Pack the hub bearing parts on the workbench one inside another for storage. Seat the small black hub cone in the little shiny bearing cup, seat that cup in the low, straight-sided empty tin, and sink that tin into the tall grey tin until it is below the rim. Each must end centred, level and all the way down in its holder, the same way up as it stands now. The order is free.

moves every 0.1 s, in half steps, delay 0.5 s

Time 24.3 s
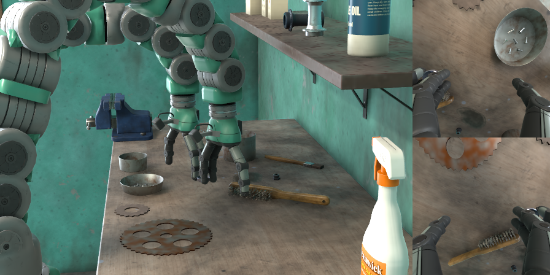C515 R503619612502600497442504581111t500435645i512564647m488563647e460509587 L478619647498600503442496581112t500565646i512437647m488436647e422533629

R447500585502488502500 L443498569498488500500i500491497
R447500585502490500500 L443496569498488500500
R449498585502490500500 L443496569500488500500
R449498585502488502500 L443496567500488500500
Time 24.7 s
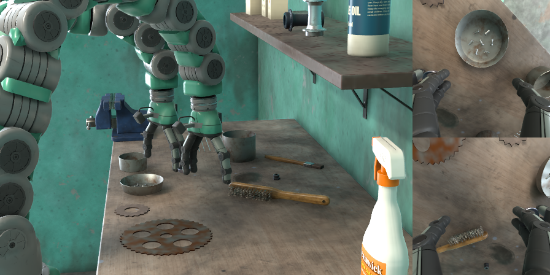C515 R494618628503600497437505577112t500435645i512564647m488564647e453510598 L467619660498600503436496577112t500565646i512436647m488436647e413527638

R447498585502488502500 L441498568500488500500m500493498
R447498585502488500500 L443500569500490500500
R449500585502488500500 L445500567500490500500
R450504581502490500500 L447500565500488500500
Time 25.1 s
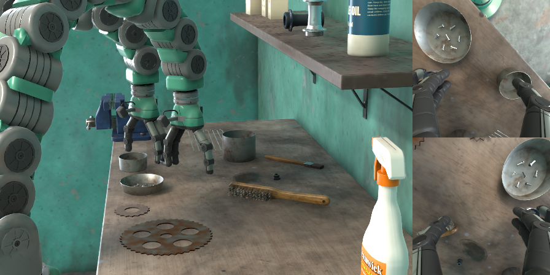C515 R482618647503600497430504571112t500435645i512564647m488564647e446512610 L453618677498600502430497571112t500565646i512436647m488437647e404523649

R454502576502490500500 L452502561500490500500
R461502564502492502500 L461504550500492500500
R469506549502494502500 L470504537500494500500
R478504534502494500500m500508497 L481502524500496500500
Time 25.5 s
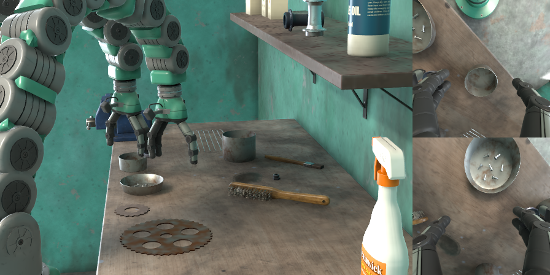C515 R473617663503600497425504566112t500435645i512564647m488564647e440515621 L441618691498600502425497566112t500565646i512436646m488436647e395521659

R486500521 L491500513
R491500511 L497500506i500492498
hold
hold
